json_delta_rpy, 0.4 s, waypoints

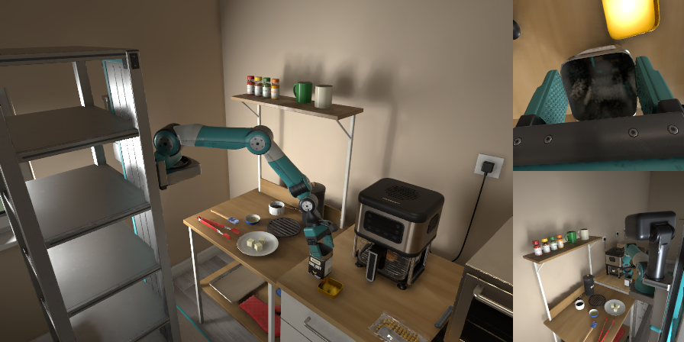R 536 -630 168, 0 -43 -90, -100 -2 1, 73. Camera -370 -1222 950, 63 67 -39, 72 -69 -2

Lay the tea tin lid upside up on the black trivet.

{"arm": {"position": {"x": 19.1, "y": 3.0, "z": 11.7}, "grip": 0.73}}
